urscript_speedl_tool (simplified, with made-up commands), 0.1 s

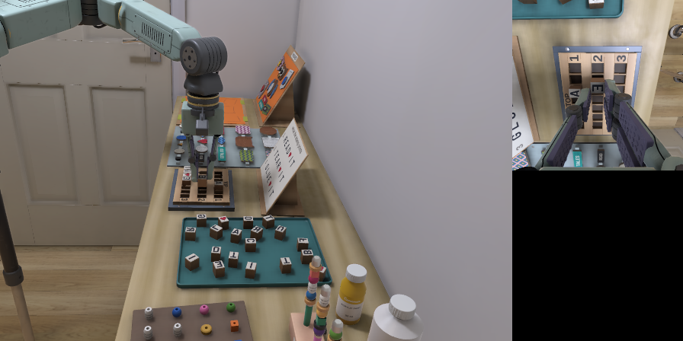R -89 430 855, 0 100 0, -100 0 -8, 18. Base. Camera 493, 3 44 90, 100 -6 0

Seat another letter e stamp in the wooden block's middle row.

speedl(in_tool([0.001, 0.009, 0.051, 0.00, 0.00, 0.00]), a=5)
rq_move(234)
set_base([0.000, 0.000, 0.00])
